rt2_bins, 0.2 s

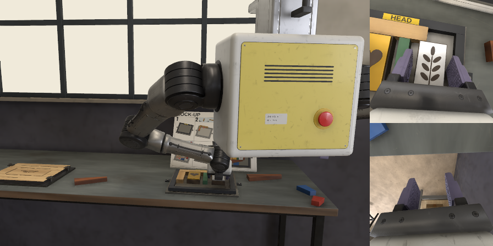R 440 -393 973, 1 10 -99, 100 -6 0, 49. L 457 47 888, 77 -13 -63, -20 -98 -4, 65. Base. Camera -685 307 1288, 98 -10 -15, -10 -100 1

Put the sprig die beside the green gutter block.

0 128 128 128 128 128 128 122 125 126 133 151 123 128 96 128 128 128
